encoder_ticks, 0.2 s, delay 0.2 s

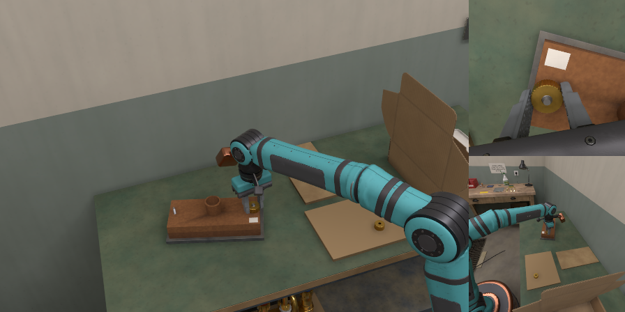R joints -13 12 87 0 81 20, 764 164 81, -1 1 -100, 13 99 0, 36. Base. Camera -183 754 1138, 69 -39 -61, -55 -83 -8
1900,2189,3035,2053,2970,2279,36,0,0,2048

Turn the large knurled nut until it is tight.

1899,2191,3032,2049,2971,2972,27,0,0,2048
